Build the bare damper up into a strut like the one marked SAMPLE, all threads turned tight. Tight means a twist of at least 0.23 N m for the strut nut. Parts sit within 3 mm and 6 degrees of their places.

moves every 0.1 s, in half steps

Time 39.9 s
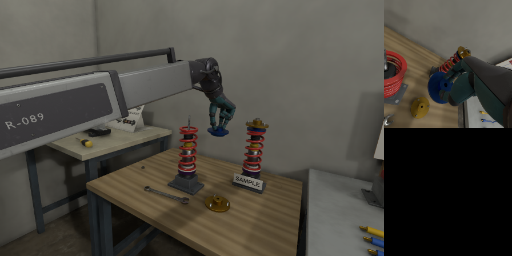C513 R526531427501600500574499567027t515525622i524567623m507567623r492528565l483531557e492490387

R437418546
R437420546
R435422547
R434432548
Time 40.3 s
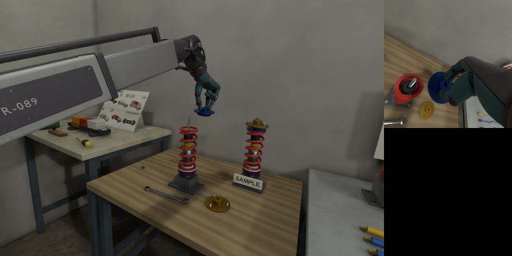C513 R512514436501600500574499567027t515525622i524567623m507567623r492528565l483531557e480475396

R434448548
R440480544
R449510539
R469528525
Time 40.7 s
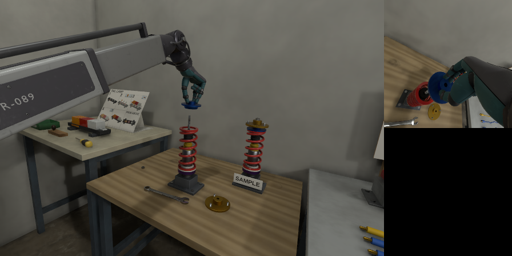C513 R499512445501600500574499567027t515525622i524567623m507567623r492528565l483531557e469471404

R488532510
R498522501
hold
hold
hold
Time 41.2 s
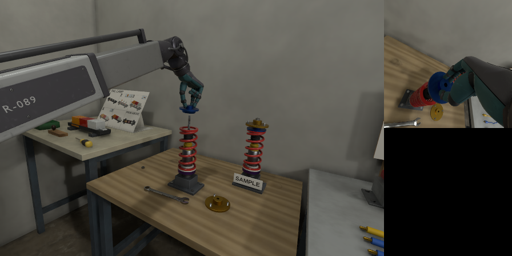C513 R499516445501600500574499568027t515525622i524567623m507567623r492528565l483531557e468475404

hold
hold
R503500501
hold
R502498499
R502498499
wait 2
R501504502495502496500
